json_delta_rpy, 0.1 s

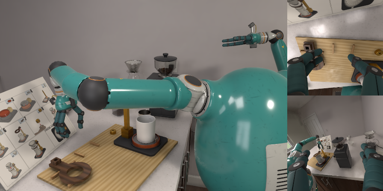R 400 -195 392, 26 96 -7, 92 -27 -30, 126, tips 0 -75 146, 12 74 147, -12 74 147. L 228 619 116, -13 -9 -99, 65 -76 -1, 65, tips 0 42 145, 12 -41 146, -12 -40 146. Base. Camera -678 617 579, 89 -29 -35, -31 -95 -1

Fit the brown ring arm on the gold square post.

{"left": {"position": {"x": -17.9, "y": 13.6, "z": -4.4}, "grip": 0.52}}
